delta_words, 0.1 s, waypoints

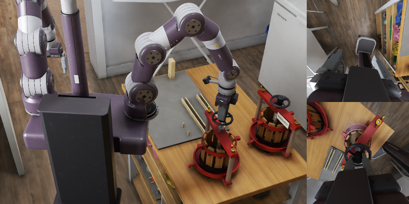R 284 1112 1255, 1 100 1, -46 1 -89, 27. L -430 1068 1503, 0 100 0, 100 0 -7, 94. Base. Camera 1408, 0 64 77, 100 -1 0

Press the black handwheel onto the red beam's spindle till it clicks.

R down 20 away 1 tipaway 0 close 27 L right 0 B500500500
